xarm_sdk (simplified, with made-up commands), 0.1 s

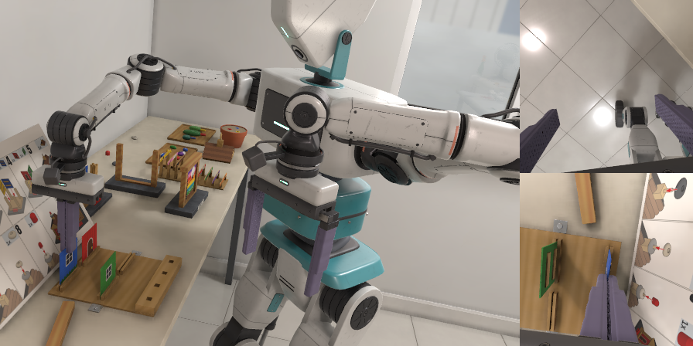R 581 -138 97, 0 0 -100, 71 -70 0, 1. L 380 290 254, 0 0 -100, 14 -99 -1, 128. Base. Camera 854 774 675, -60 -71 -37, -80 59 15
right.set_servo_cartesian([581.2, -137.5, 97.1, 180.0, 0.1, 45.4])
right.set_gripper_position(6)
left.set_servo_cartesian([380.2, 290.2, 253.9, -179.7, 0.1, 8.1])
left.set_gripper_position(850)
base.move(0.0, 0.0, 0.0)

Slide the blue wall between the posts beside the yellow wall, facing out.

right.set_servo_cartesian([580.1, -140.5, 145.1, 180.0, 0.1, 41.9])
right.set_gripper_position(0)
left.set_servo_cartesian([380.0, 290.2, 253.9, -179.7, 0.1, 8.1])
